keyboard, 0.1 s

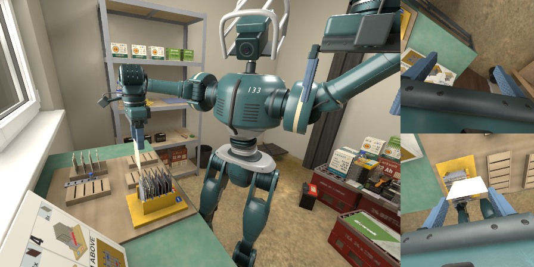R -198 247 549, 0 100 1, -51 -1 86, 77. L 245 44 295, 0 100 0, 80 0 -59, 110. Base. Camera 1350, 2 36 93, 100 -5 0

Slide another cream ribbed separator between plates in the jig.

R> d14 f3 s4 x9
